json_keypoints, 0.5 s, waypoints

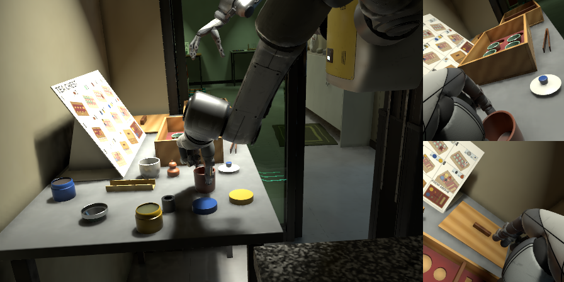R 486 -491 284, 0 0 -100, 100 0 0, 104, tips 9 -10 133, 25 112 135, 7 113 135, -11 113 131. L 516 198 49, -8 -23 -97, -44 88 -18, 32, tips 13 -16 134, 17 -81 135, 7 -47 79, -11 -43 71. Base. Camera 489 986 372, 0 -95 -30, -100 1 -5
{"right": {"points": [486.7, -491.3, 404.5, 424.6, -491.1, 284.6, 548.3, -491.1, 284.3], "thumb": [8.8, -10.0, 133.1], "index": [24.9, 112.3, 134.9], "middle": [6.5, 112.7, 135.3], "ring": [-11.4, 113.1, 131.3]}, "left": {"points": [525.4, 225.4, 165.4, 504.5, 220.8, 44.4, 527.4, 174.5, 53.6], "thumb": [12.8, -15.5, 134.2], "index": [16.7, -81.2, 135.3], "middle": [6.9, -47.1, 79.3], "ring": [-10.6, -43.4, 71.1]}, "base": [0.0, 0.0, 0.000]}

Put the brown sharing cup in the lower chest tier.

{"right": {"points": [486.7, -491.2, 404.5, 424.5, -491.0, 284.7, 548.2, -491.0, 284.3], "thumb": [8.8, -9.9, 133.1], "index": [24.9, 112.2, 134.9], "ring": [-11.4, 113.0, 131.4]}, "left": {"points": [525.7, 222.5, 190.9, 508.4, 210.4, 71.4, 524.1, 178.9, 77.7], "thumb": [13.9, -34.8, 131.1], "index": [17.7, -62.7, 132.2], "middle": [6.9, -47.2, 73.2], "ring": [-10.6, -43.4, 65.8]}}
